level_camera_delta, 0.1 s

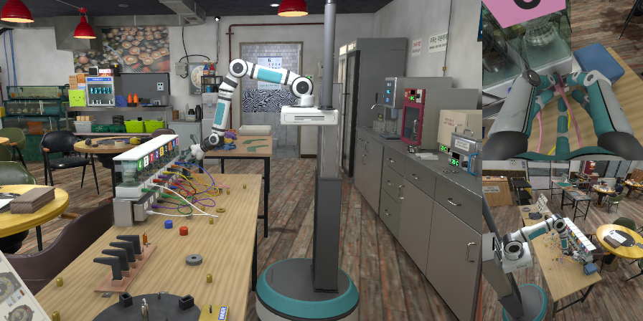R -335 455 2154, -77 55 31, 63 73 27, 33, tips 0 -24 147, 23 -8 146, 14 20 146, -15 20 147, -24 -7 146. Base. Camera 1418, 0 21 98, 100 1 0

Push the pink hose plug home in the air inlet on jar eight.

R500500500500500500487t500500500i488504497m494490498r507490497l512503498 B500500500
